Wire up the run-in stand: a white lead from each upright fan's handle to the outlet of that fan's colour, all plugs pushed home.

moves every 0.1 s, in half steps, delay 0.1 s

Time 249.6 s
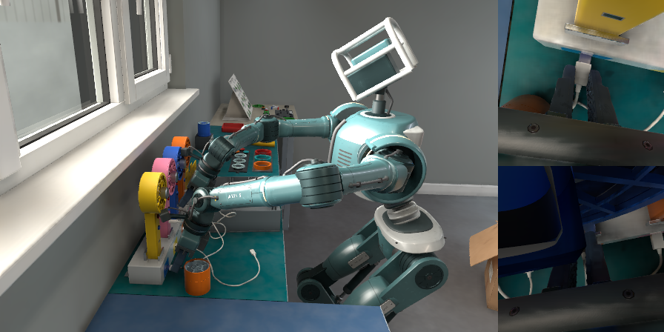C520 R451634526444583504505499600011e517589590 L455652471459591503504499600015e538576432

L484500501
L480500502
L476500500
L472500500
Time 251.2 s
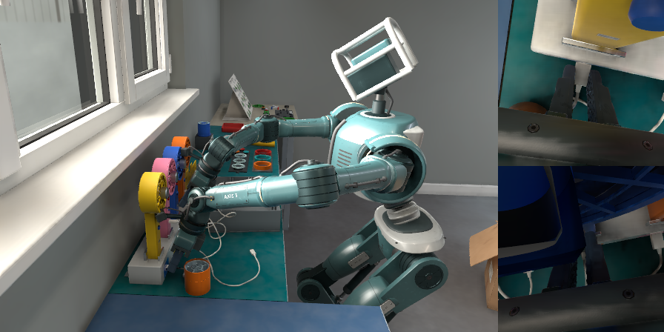C520 R451634526444583504505499600011e517589590 L453652471459591502504499600015e536577433

hold
R502500502500500500516 L502498502500500500516
hold
hold
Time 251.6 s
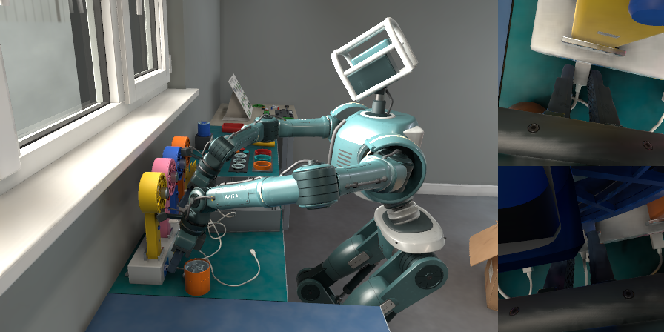C520 R452634526444582503505499600025e517589590 L453652472458591502504499600026e536577433

hold
R506494499 L504492498
R514480499 L512474499
R528462502 L524454500500502500500e524474482
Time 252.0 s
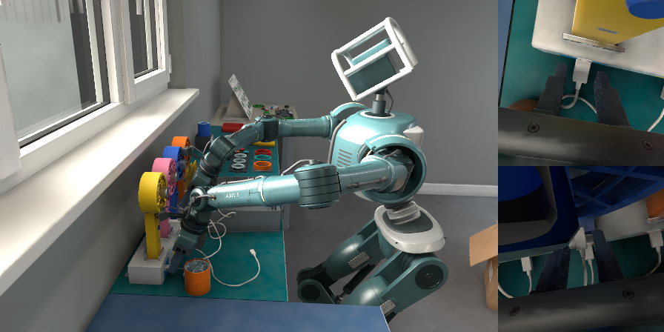C520 R453632526444583503505499600027e517588591 L454650471458591502504499600031e538576432

R543450510500500498500 L541436504502508500500e534468475
R553450529500500496500 L564440514502522498497e549478462
R561464557500500496500 L587464532504546498500e556494455
R565476577499500494505 L602486545504562498500
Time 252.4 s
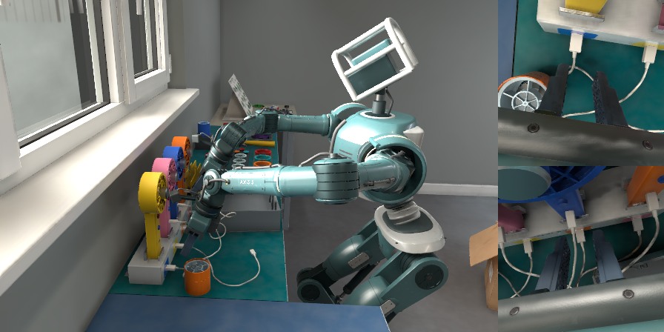C520 R464622532445583503505500600027e517583601 L467639475460591511521498598028e548571424

R566482585499500492500 L609494551506570499500
R566484585501500492500 L611498550508570503500
R566484585501500494500 L611498550511570507500
R568482584499500494500 L607504549511568511500
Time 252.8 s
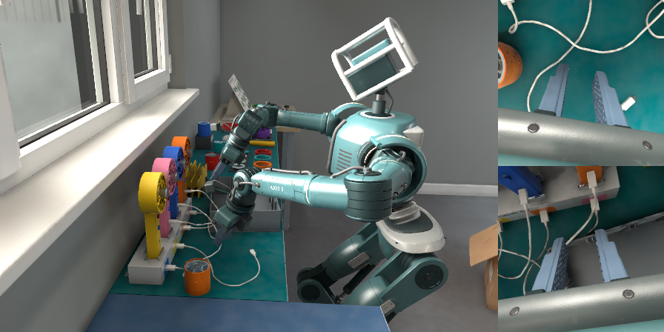C520 R478618550449586503504500600032e520583621 L491638485469589533566495575028e562577415

R568484584499500492500 L596518546511566513500
R561486579e535490577 L580532537511560513500
R548488564501500494500 L552542523511546511500
R534494543 L529538513509530509500
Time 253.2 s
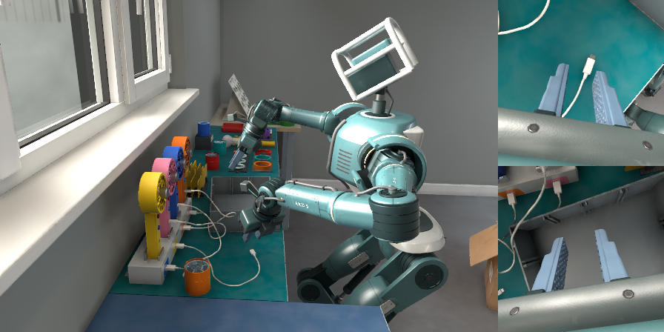C520 R491615566452588502504500600032e527581637 L507643493478583551591499540028e570583411

R516498519 L512520505
L504506500500504500500
hold
L498500500500500500500
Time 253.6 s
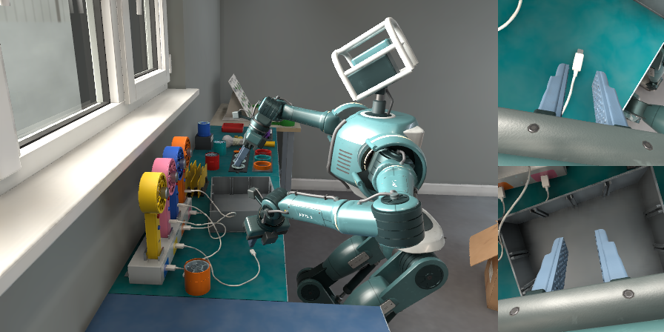C520 R493614568453588502504499600032e528581639 L509646493480582554594500535028e571584411

L498504504
L497516508e483492508
L493528511500502500500
L491536515
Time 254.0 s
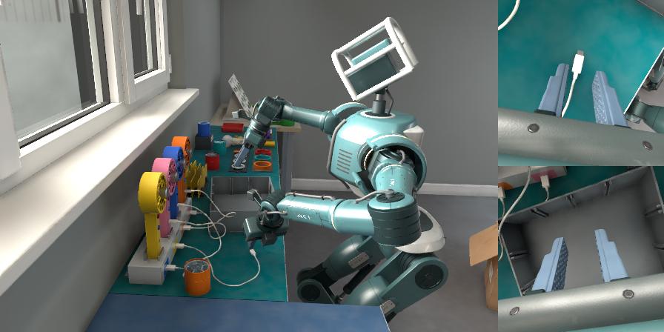C520 R493614568453588502504499600032e528581639 L508649495480582554594500534028e568583412

L493538517500502500500
L495528514
L495518510
L497510506
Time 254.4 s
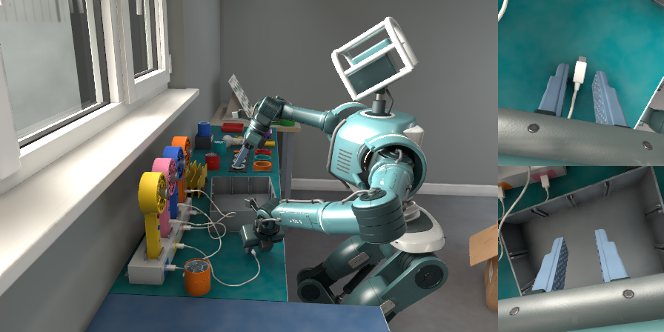C520 R493614568453588502504499600032e528581639 L507655498481582554594500533028e562584414

L498506504
hold
hold
L500502500500500500472
hold
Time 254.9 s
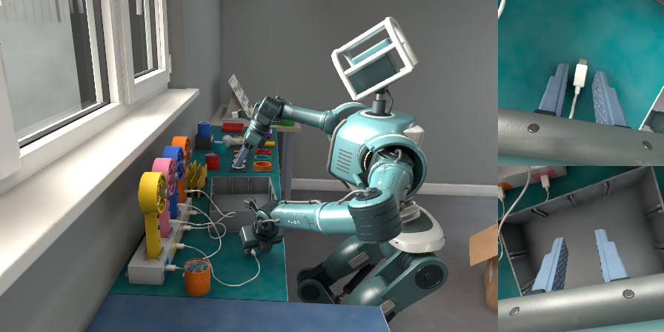C520 R493614568453588502504499600032e528581639 L506656498481582554594500533027e562584414

hold
hold
hold
hold
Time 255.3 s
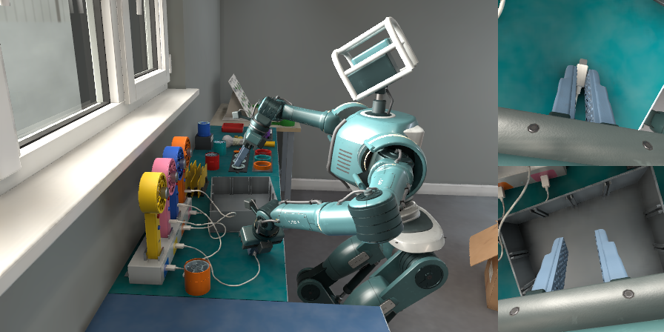C520 R493614568453588502504499600032e528581639 L506656498481582554594500533011e562584414

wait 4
L498486500
L496466498498496498500
L487436493496476496500
L475414486493456495500
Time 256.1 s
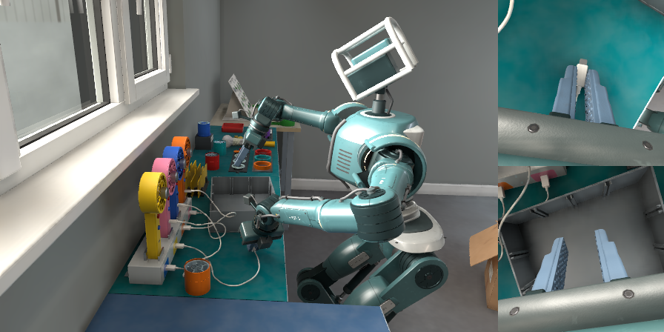C520 R493614568453588502504499600032e528581639 L505649498478583552592499540011e563582413

L456410476491444493500e502460504
L437424465492438495500
L420454457494438497500
L409478450498440500500
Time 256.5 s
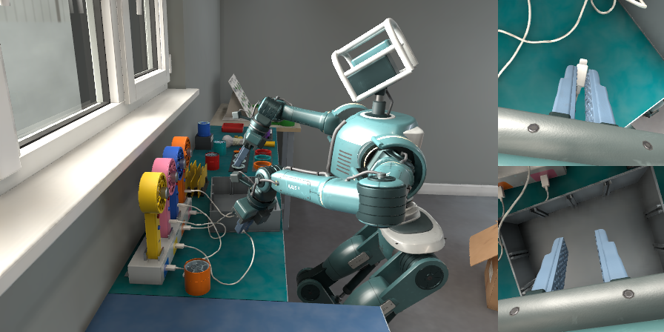C520 R493614568453588502504499600032e528581639 L493633491462586534566499575011e562575415

L405494448500444502500
L405496448500446504500
L405494446501446508500e462484525
L405494446501446510500e460484528
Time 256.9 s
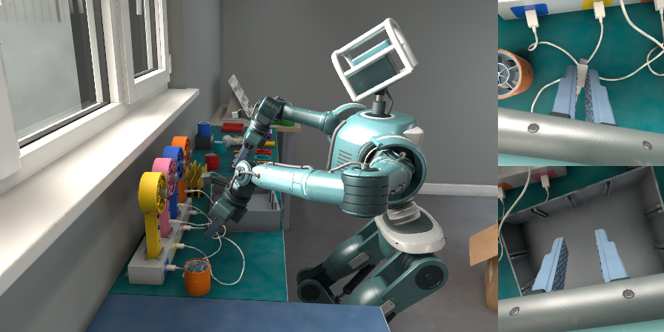C520 R493614568453588502504499600032e528581639 L473632479450585516531500595011e554572420

L410496456503454510500e460490528
L421500465503464508500e458498530
L442502481503478506500e468498525
L463504495
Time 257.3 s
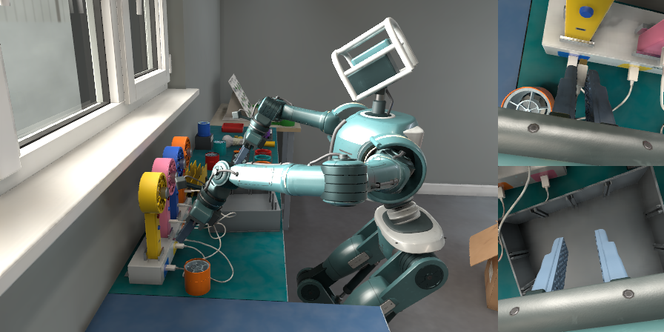C520 R493614568453588503504499600032e528581639 L456631472443582503504499600011e546571425

L484504501
hold
hold
L500500502
L498500500
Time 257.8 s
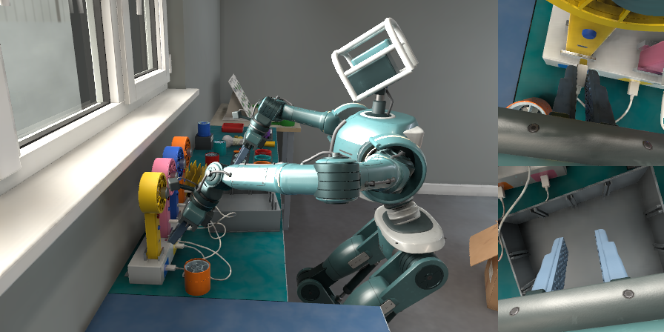C520 R493614568453588502504499600032e528581639 L454632472442582503504499600011e545571427

L492500497
L487498493
L488498495
L488500499
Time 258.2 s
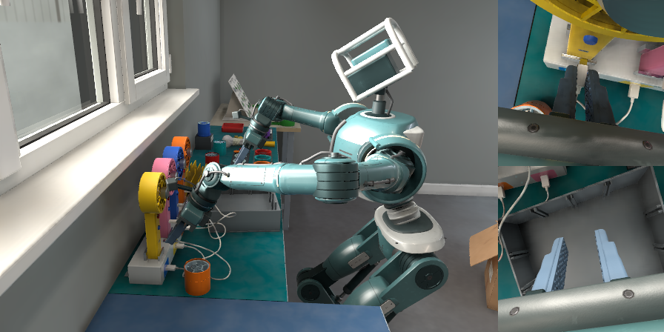C520 R493614568453588502504499600032e528581639 L452631471442582503504499600011e544571427

L488500501
L490500501
L490500501
L486500499
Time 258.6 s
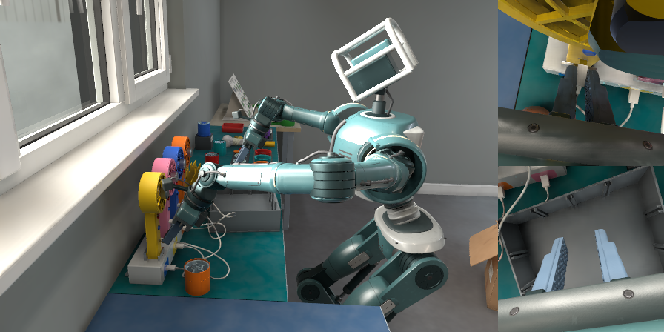C520 R493614568453588502504499600032e528581639 L450632472443582503504499600011e543571428

L480500500
L478500502
L476500502498500502500
L476500500
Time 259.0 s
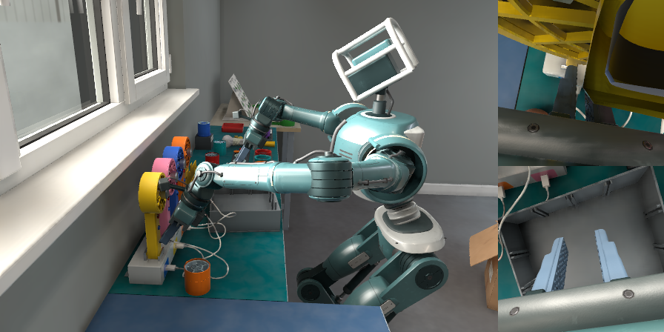C520 R493614568453588502504499600032e528581639 L449632471444583503504499600011e541571430

L476500500
hold
hold
L482498502
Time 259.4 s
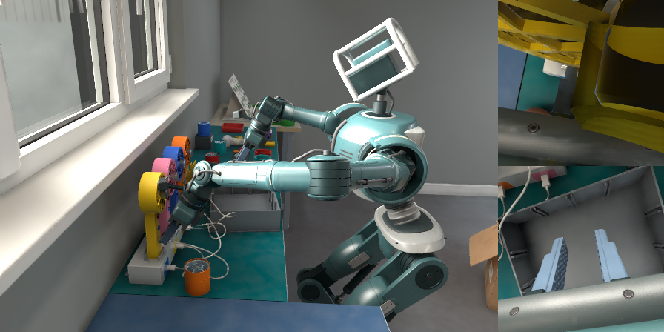C520 R493614568453588502504499600032e528581639 L449632471445584503504500600011e541571430

L488498501
L496498500
L500498500
L500498502
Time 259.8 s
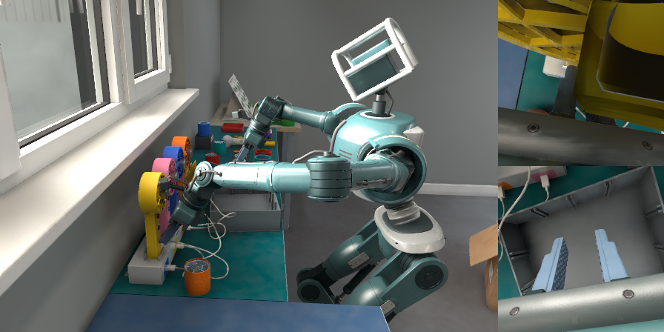C520 R492614568453588503504499600032e528581639 L449632471443582503504500600011e542572429

L500498502
hold
hold
L502498502502502500516
hold
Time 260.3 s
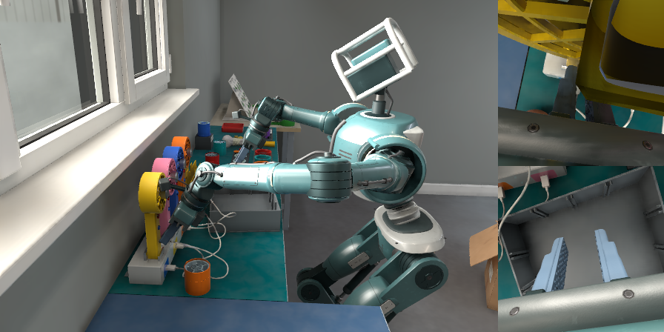C520 R492614568453588502504499600032e528581639 L449632472443582503504499600015e542572429

L502500498500500500500
hold
L504494500
L514478499
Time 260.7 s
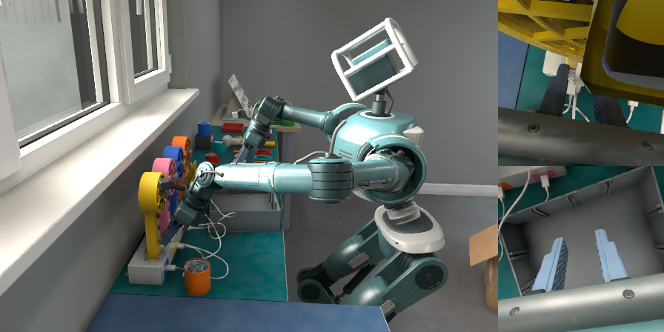C520 R493614568453588502504499600032e528581639 L449631472443582503504499600027e542572429

L532462499
L550448498500500498500e538476477
L570450496500500496505e548480470
L590460496499500492500e555488465
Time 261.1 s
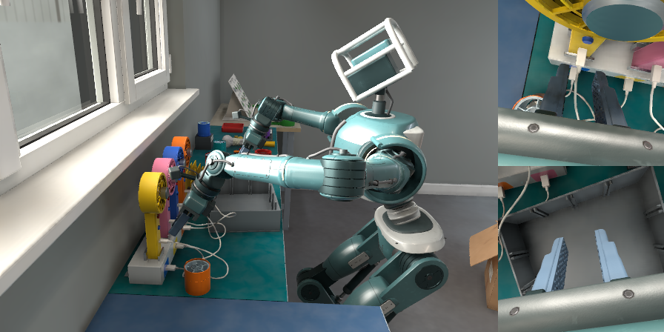C520 R493614568453588502504499600032e528581639 L459621471444583503505499600027e550568424

L604472495499500488500e561498462
L610476496499500486500e561504464
L600480497499500488500
L580482497499500490500
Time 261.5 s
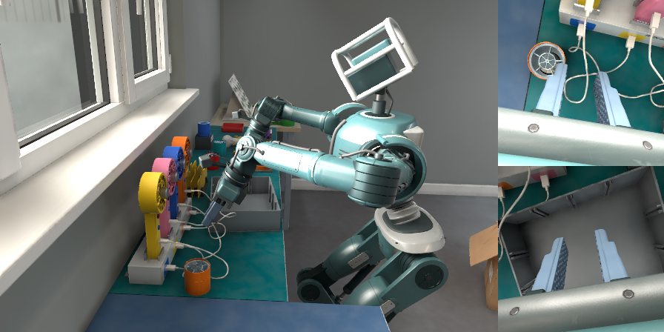C520 R493614568453588502504499600032e528581639 L481616470450587502505500600032e563569416

L552490497499500492500
L524496498
hold
hold
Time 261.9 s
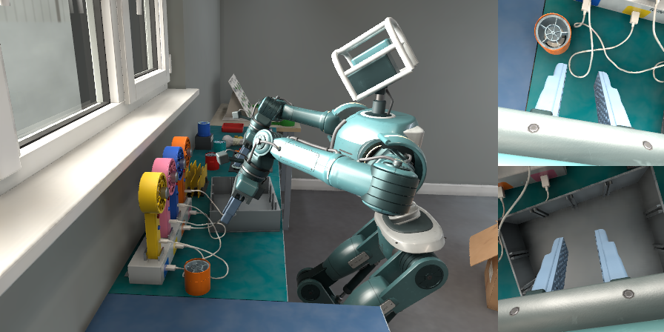C520 R493614568453588502504499600032e528581639 L488614470453588502505500600032e567570414

hold
hold
hold
hold
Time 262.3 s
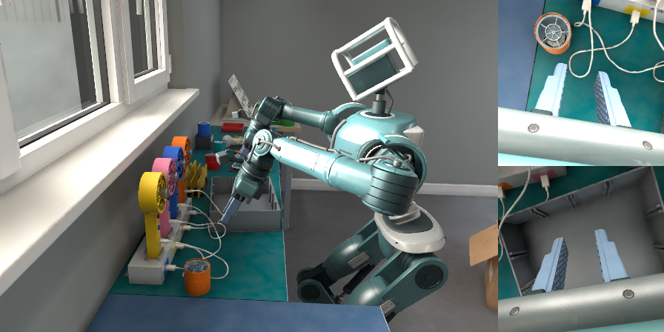C520 R493614568453588502504499600032e528581639 L488614470453588502505500600032e566570414

hold
hold
hold
hold
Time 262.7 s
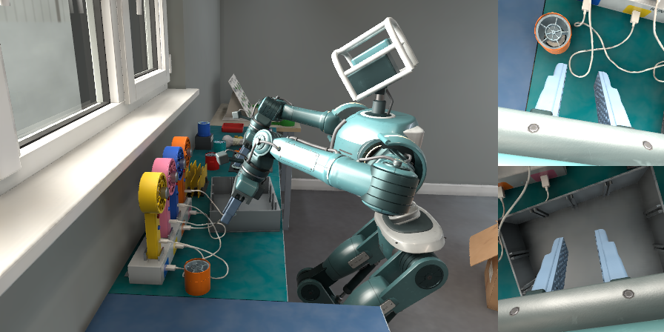C520 R493614568453588502504499600032e528581639 L488614470453588502505500600032e566570414

done
